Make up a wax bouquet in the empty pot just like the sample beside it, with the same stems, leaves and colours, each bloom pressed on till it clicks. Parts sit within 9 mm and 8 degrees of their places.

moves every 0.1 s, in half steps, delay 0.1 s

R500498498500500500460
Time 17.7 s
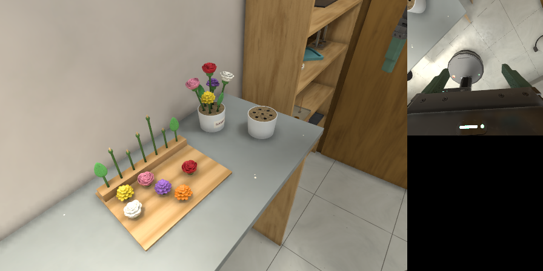C539 R610565386500600500597500526110e592472302

R491496498500502500460
R479494496500504500460
R455496491500510500460
R426500487500516500460
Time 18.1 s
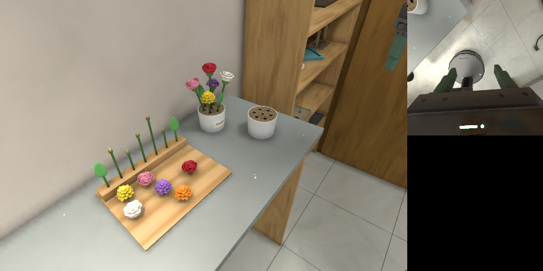C539 R606565386500600500597500523070e591472301

R403504485500520500460
R392508484500522500500
R390512482500524500500
R390514482500524502500
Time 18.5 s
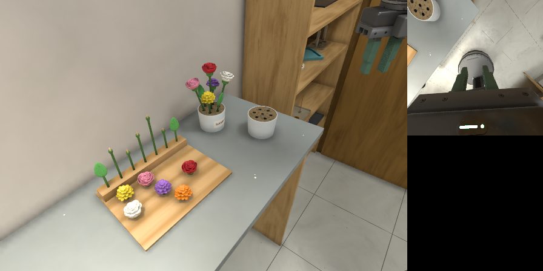C539 R585566383501600500600499508030e587471298

R390516484500524502500
R390518484500524502500
R388518484500524502500
R388518484500524502500
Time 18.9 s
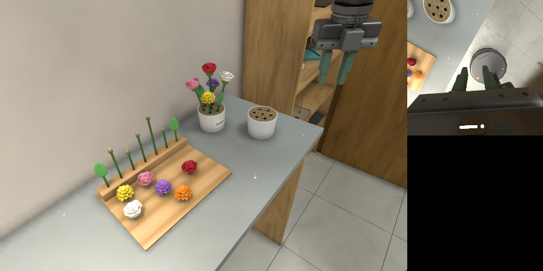C539 R561570379500600500599500490030e582472297

R390518482500524500500
R390518484500524500500
R390516484500524502500
R390518484500524502500
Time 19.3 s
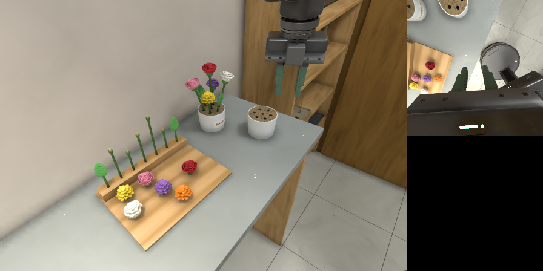C539 R537574375501600500596499472030e573473300

R390518484500524502500
R391518486500524502500
R390518484500522502500
R390518484498522502500
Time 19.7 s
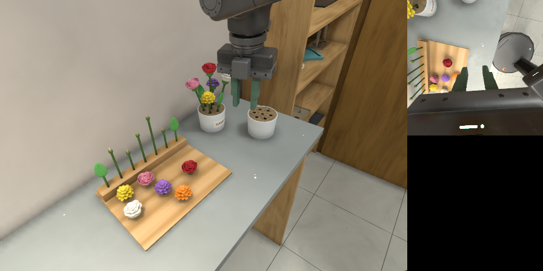C539 R513578372501600500589499455030e562477304

R392518484498524502500
R392518484500524502500
R392516484500524502500
R392516484500524502500
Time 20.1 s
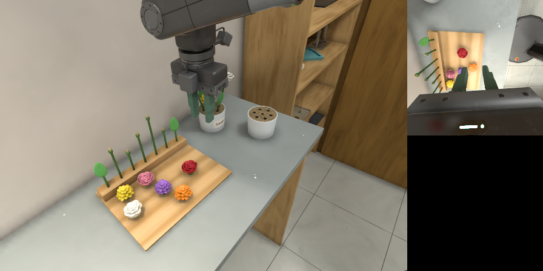C539 R488582368500600500580500440030e548483307

R392518484500524500500
R392518484500524500500
R392516484500524502500
R394516483500522502500
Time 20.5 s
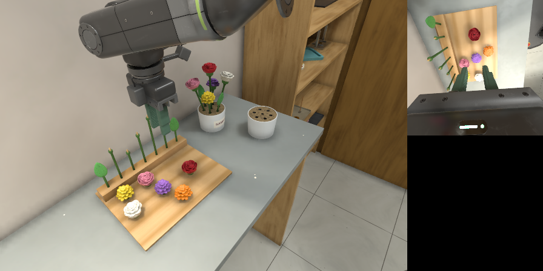C539 R464586365501600500567499426030e532493309

R394518483500522502500
R395520485500524502500
R399524484500522502500
R409528486500520502500
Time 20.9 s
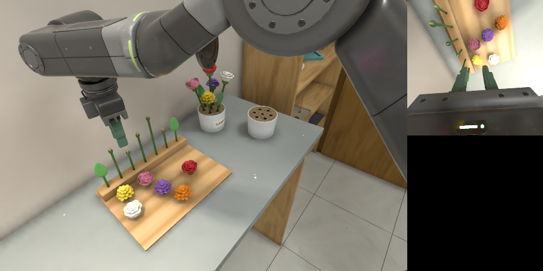C539 R440591362501600500553500415030e516508310

R432528490500516502500
R462526494
R487516497500502500500
R500506498
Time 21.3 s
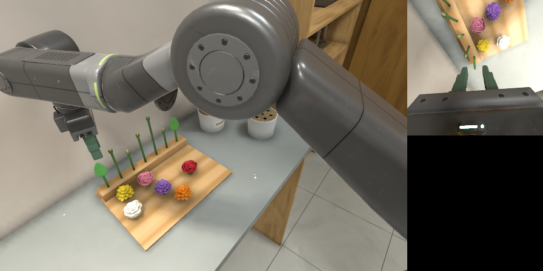C539 R427597360500600500545500411030e505522311

hold
R502496498500500502500
hold
hold
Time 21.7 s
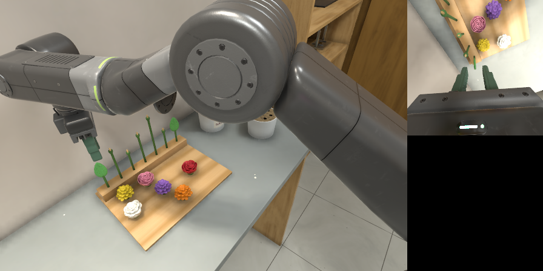C539 R427598360500600500545500411030e504523311

R504498499
hold
R506496499
hold
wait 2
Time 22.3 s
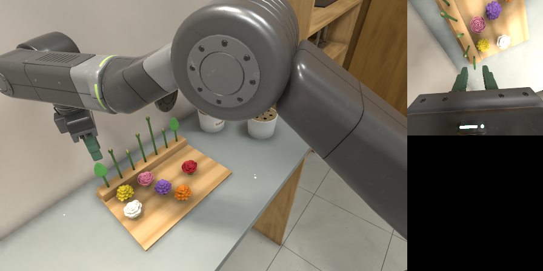C539 R427597360500600500545500411030e505522311

R498512498
R491528498
R489550496
R491564498
R498554498
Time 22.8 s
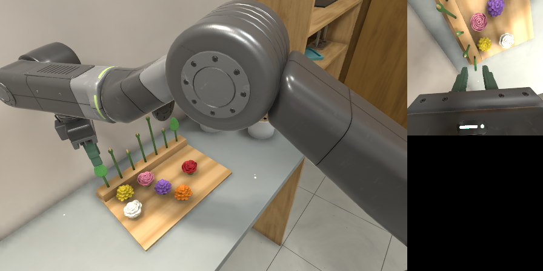C539 R425604359500600500545500410030e502526311

R502534498
R502512498
hold
hold
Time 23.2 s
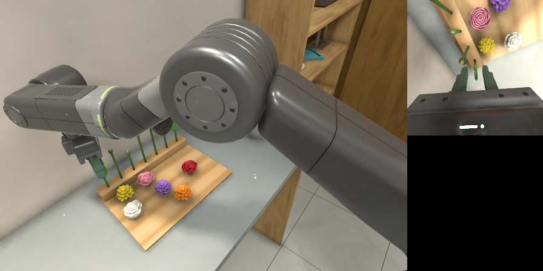C539 R425613359500600500545500410030e501530312

R504498499500500500477
hold
hold
hold
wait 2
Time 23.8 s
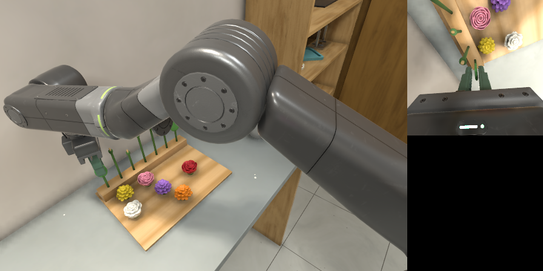C539 R425613360500600500545500410005e501530312

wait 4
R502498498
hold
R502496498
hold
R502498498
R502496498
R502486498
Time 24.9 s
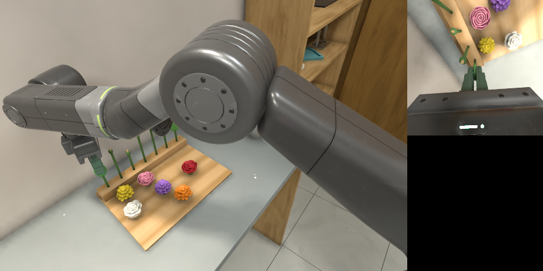C539 R424612359500600500545500410005e501530312

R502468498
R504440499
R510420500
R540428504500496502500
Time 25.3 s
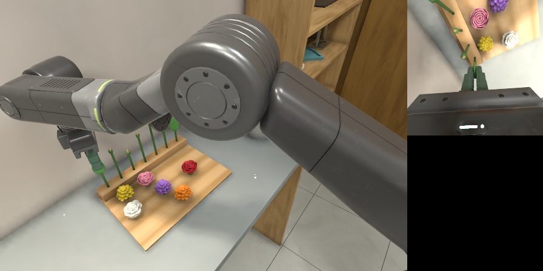C539 R424606359500600500545500411005e502528311

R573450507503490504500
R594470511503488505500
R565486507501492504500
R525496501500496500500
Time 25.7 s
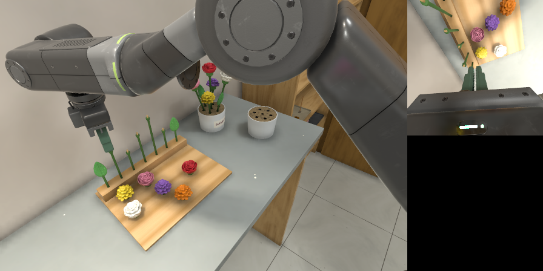C539 R437594361497600501550502413004e513511310

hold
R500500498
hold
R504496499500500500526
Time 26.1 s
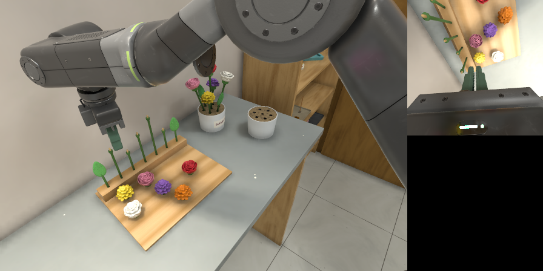C539 R440594361497600501551502414004e515509310

R495492497
R483486495500502500500
R460500492500506498500
R437522491499510496500
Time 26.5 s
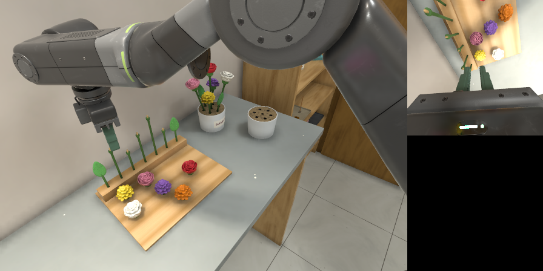C539 R437593361498600501550502414029e514510310

R435532491499510496500
R454524493500508498500
R479508496
R495500497
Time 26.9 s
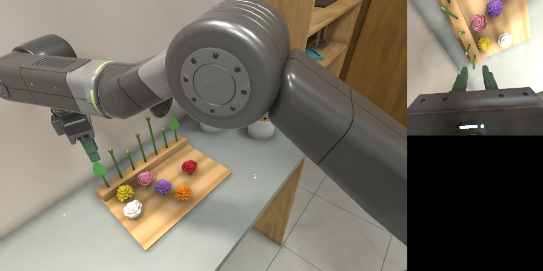C539 R425599360501600500545500410030e503525311

hold
hold
R502512500
R502528500
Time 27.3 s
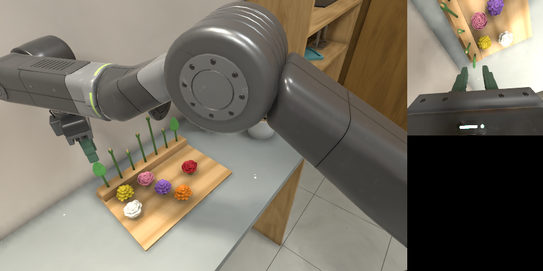C539 R424599359500600500545500410030e503526311

R502546500
R502556498
R502548498
R502530500
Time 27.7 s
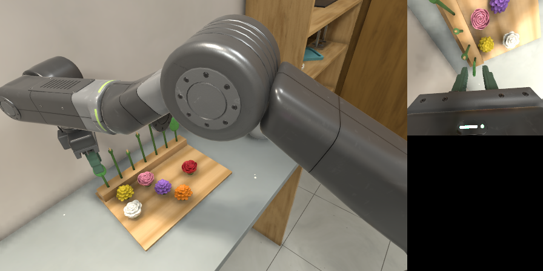C539 R424610360500600500545500411030e501529311

R504512499
hold
hold
R502496498498500502477
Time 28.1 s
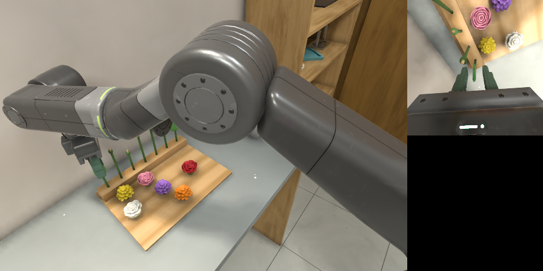C539 R424613360500600500545500411030e501530312

hold
R504498499500500500500
hold
hold
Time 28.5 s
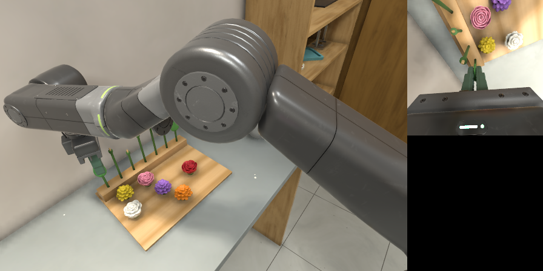C539 R424612360500600500545500411005e501530312

R502498500500500500497
hold
hold
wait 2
R502484498
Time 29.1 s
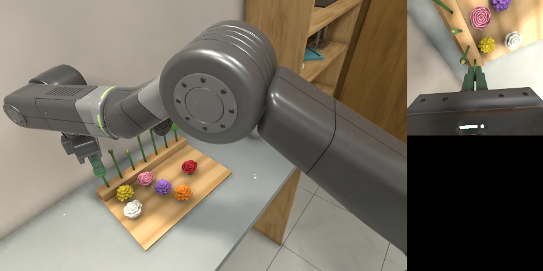C539 R424612360500600500545500411004e501530312

R502468498
R504440497
R510418500
R540422504500496502500
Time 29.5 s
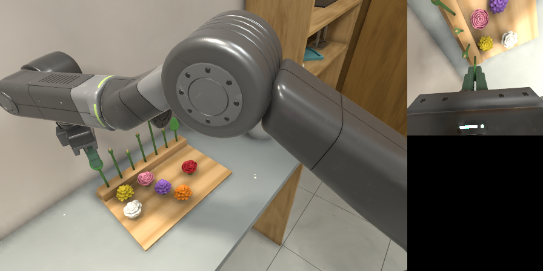C539 R425601360500600500545500411004e503526311

R575442509503490504500
R601462512503486505500
R608480510503484505500
R611492512503484504500
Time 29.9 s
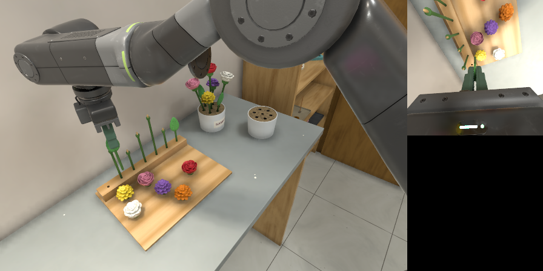C539 R441593362496600501552503414004e514510310

R609496512503486504500
R609498514503486505500
R611498514503484505500
R610498518503484504500
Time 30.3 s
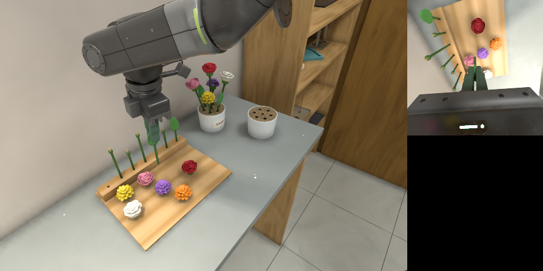C539 R465592365492600503561507421004e530494309

R607498525505484503500
R606498529505484505500
R605496533505484505500
R604496540505484503500
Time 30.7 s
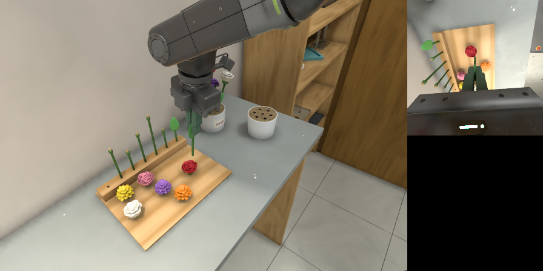C539 R491592372487599505571513431004e548484309

R601496544505484503500
R598494549505486503500
R597494553505486503500
R592494561505484505500
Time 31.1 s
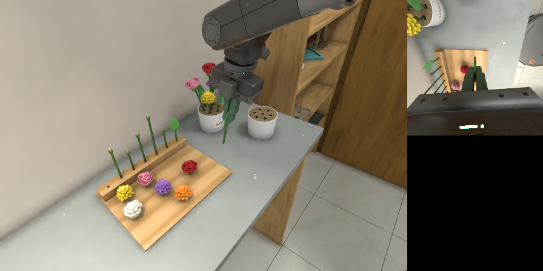C539 R512591383483598507578517440004e559481312

R591494563505484505500
R589494565505484503500
R585494566507486503500
R584496568507486505500
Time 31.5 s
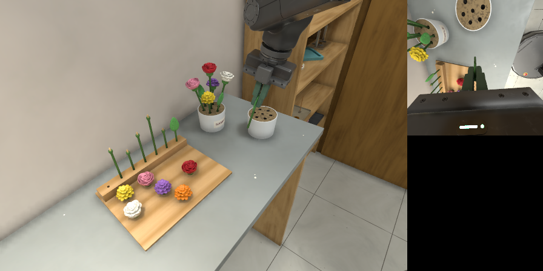C539 R531590398479597508584522450004e566481319

R584498568507484505500
R579504563507486503500
R567508558507488503500
R545512540504492501500
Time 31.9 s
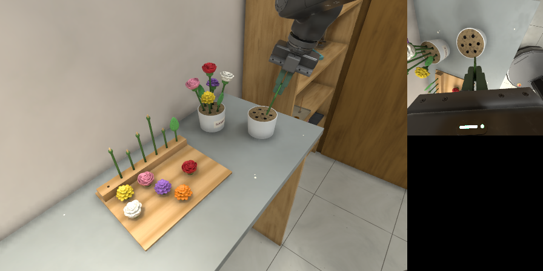C539 R546591411475596510587527460004e571484326

R523514522502496500500
R508510507
hold
hold
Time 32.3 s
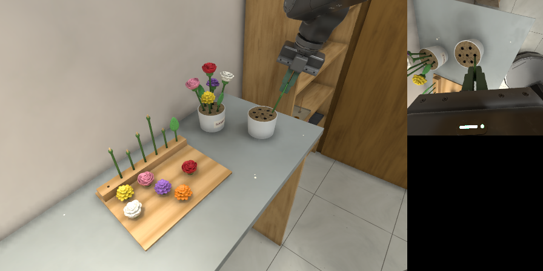C539 R551594416475596511589527463004e573486331

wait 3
R500498498
R498498498
hold
hold
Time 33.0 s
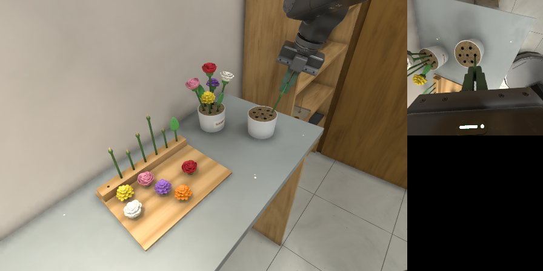C539 R550594416475596511589527463004e573486331

hold
R502500500
R504502501500498502500
R502506502
R498512500500500500500
R494522501
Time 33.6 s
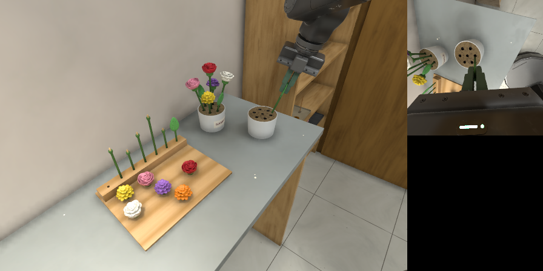C539 R551594416474596510589528463004e574487332

R492530502
R490536502
R490536502
R492530502
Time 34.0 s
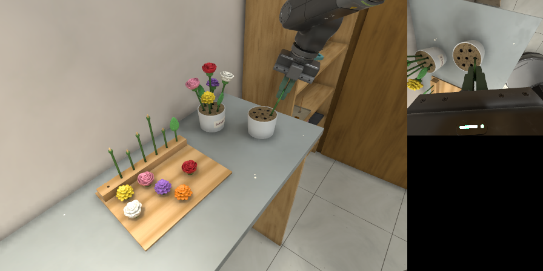C539 R549601417474596510589528463004e572489336

R496520501500500500518
R498510498
hold
hold
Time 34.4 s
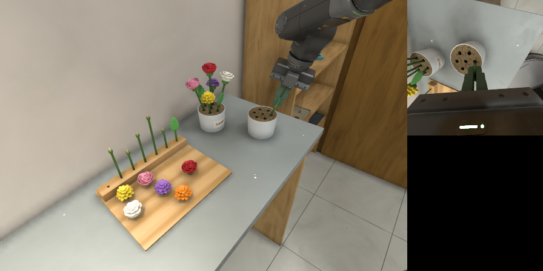C539 R548606418474596510589528463004e570492338

hold
hold
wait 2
R504486497
R509470494
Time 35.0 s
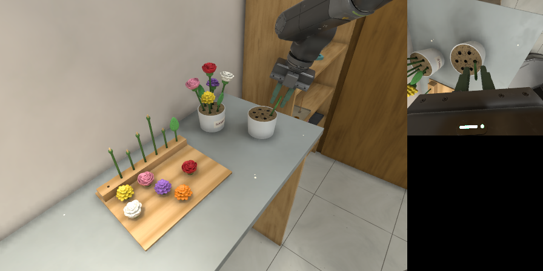C539 R548606417474596510589528463022e570492338

R514444491
R509428484502498500500
R471452469501490496500
R427490454501482494500
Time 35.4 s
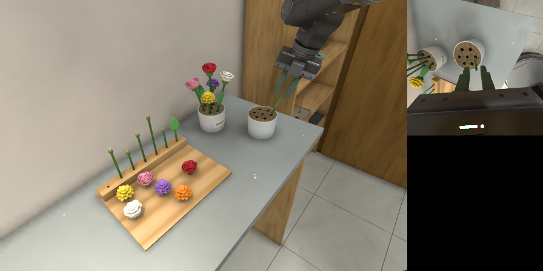C539 R550595416474596511589528464022e573487332

R404514449502478491500
R403520447504478491500
R407522446502478491500
R408522450501480494500
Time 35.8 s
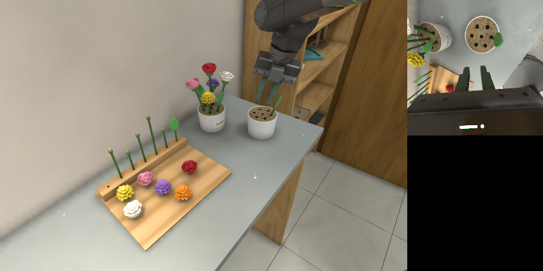C539 R531596405479597509595523478022e564486326

R406524450501480494500
R406524450501478494540
R406522450501478494540
R408522450501478494540
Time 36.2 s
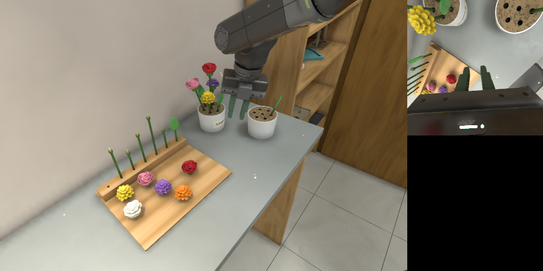C539 R508602393484599506599516496022e550489323

R408520450501478494540
R408520450501480494523
R406518450501480494500
R405518448501478494500
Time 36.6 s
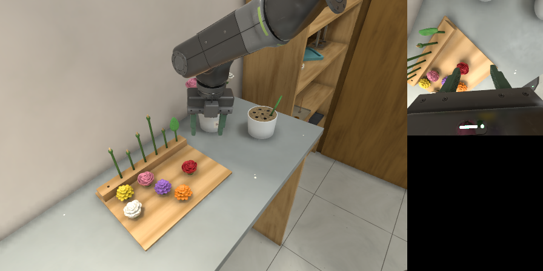C539 R490607384488599505599511510062e540493320

R406518450499478494500
R408518450499478494500
R408516450499478494500
R408516450499478494500
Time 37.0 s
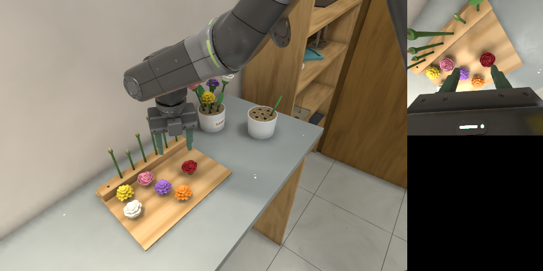C539 R468611373493600503596506526064e527500316

R408518450499478496500
R408522452499480496500
R415526454497482496500
R426528460497482496500
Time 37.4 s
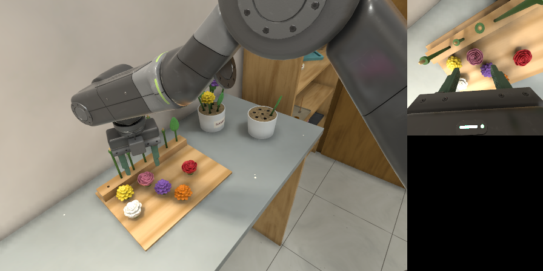C539 R448616362497600502591502541064e514511312

R452526473500488498500
R476520484500494500500
R494510493
hold
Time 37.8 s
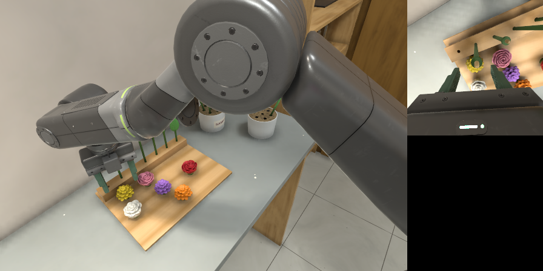C539 R436622355500600500587500550064e506520310

R502498500500500500500
hold
hold
hold
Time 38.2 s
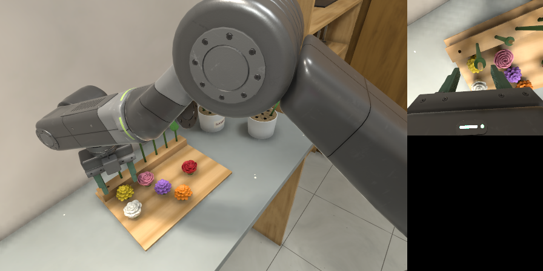C539 R436622355500600500587500550064e505521310

hold
hold
R504498499
hold
R504496499
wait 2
R502500500505500503492
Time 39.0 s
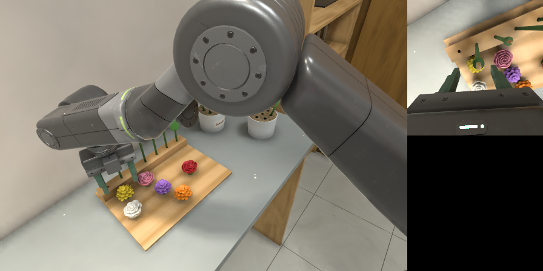C539 R436622355500600500587500550064e505521310

R502504500509500506500
R502510502517500511500
R501516504525500513500
R500524502528500515500
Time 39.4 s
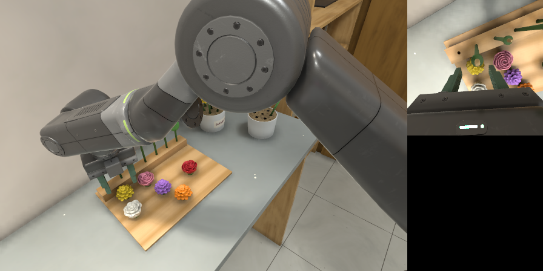C539 R436623356495600507587501550056e506518308

R500530502523500514500
R500530502514500509500
R500528500
R502516498502500502500
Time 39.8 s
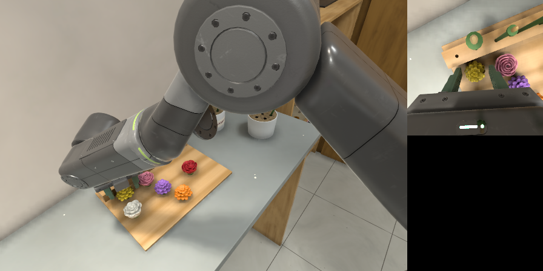C539 R436630357486596523587500550056e506517305

hold
hold
R502496500500500500480
hold
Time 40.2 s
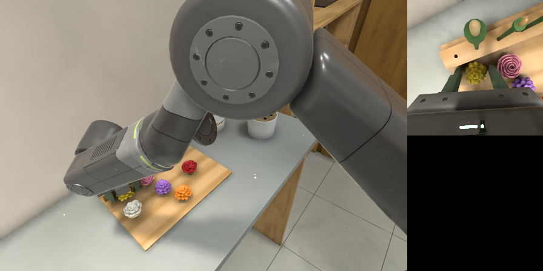C539 R435632356486596524587500550056e505518305

hold
R504498499
hold
hold
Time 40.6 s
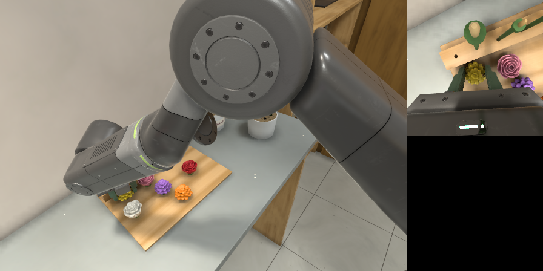C539 R436632357486596524587500550041e505518305

R502498500500500500495
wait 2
R502486500
R504470499500498500500
R515446505500492500500
R529432510500484498500
